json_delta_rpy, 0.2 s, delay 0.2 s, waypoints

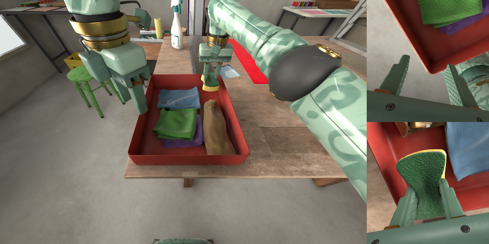R 724 -112 90, -1 0 -100, 0 100 0, 32. L 467 113 182, 1 0 -100, -65 -76 -1, 52. Base. Head 0 50. Camera 250 0 369, 64 0 -77, 0 -100 0

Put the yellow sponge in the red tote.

{"right": {"position": {"x": -2.2, "y": -0.3, "z": -17.6}, "rotation": {"roll": 0.0, "pitch": 0.0, "yaw": 0.2}, "grip": 0.27}, "left": {"position": {"x": 0.2, "y": 0.0, "z": -0.8}}, "base": {"forward": 0.0, "left": 0.1, "turn_left": 0.0}}
